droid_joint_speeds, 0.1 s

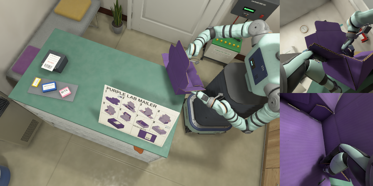R joints 45 33 -36 102 61 -79 30, 534 -72 915, 18 -2 -98, 70 70 12, 0, tips 1 29 103, 17 37 103, 3 39 103. L joints 6 13 -8 132 49 -63 22, 442 104 973, 43 -51 -75, -77 23 -60, 81, tips 13 11 103, 15 -80 106, 4 -89 105. Torso joints 266. Base. Camera 872 575 2101, -8 -38 -92, -100 1 8

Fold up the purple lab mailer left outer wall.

[0.00, 0.00, 0.00, 0.00, 0.00, 0.00, 0.00, 1.00, 0.000, 0.000, 0.000, 0.000, 0.000, 0.000, 0.000, 0.000, 0.000, 0.00, 0.00, 0.00, 0.00, 0.00, 0.00, 0.00, 0.01, 0.000, 0.000, 0.000, 0.019, 0.001, 0.002, 0.000, 0.000, 0.000, 0.000, 0.000, 0.000, 0.00]
